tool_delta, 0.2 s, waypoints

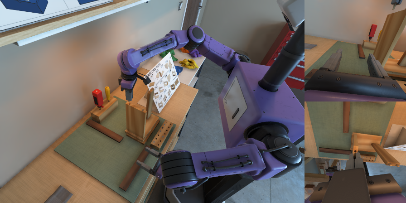R -65 549 581, 0 100 0, 19 0 98, 6. L 23 746 373, -88 0 48, 48 0 88, 72. Base. Camera 874, 6 70 71, 100 -9 0

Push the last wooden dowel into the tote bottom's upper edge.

R499500520501501500494 L501500500501500500500 B500500500
